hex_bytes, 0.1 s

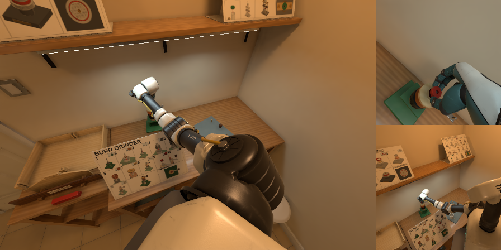R -261 551 666, 0 100 -1, -52 0 86, 19, tips 15 30 124, 24 64 125, 6 63 125, -10 40 63, -21 40 57. Base. Head -55 49. Camera 772, 0 75 66, 100 0 0

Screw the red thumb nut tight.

8008008007FE809A18F4C800800800800800800800800800800800800800800800800800800800800
